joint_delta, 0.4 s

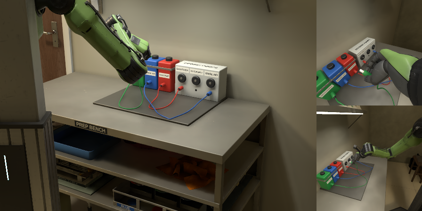R joints 2 41 126 -106 122, 460 -411 222, 60 -4 -80, -19 -98 -10, 11, tips 15 31 124, 24 58 125, 7 57 125, -10 44 56. Torso joints 775. Base. Camera -1331 -490 654, 94 0 -35, 0 -100 0

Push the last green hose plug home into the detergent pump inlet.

R500499501499500489t503522493i498488495m498490495r500500500 T454 B500500500
